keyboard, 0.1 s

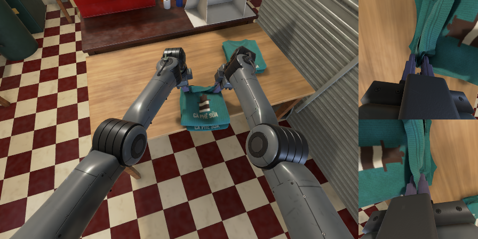R 171 631 498, -25 96 12, -8 -14 99, 7. L 29 632 510, 23 96 16, 8 15 -99, 16. Base. Head 5 62. Camera 1471, 0 88 47, 100 0 0

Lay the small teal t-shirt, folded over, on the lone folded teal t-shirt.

R> x1 L> w1 i1 z10
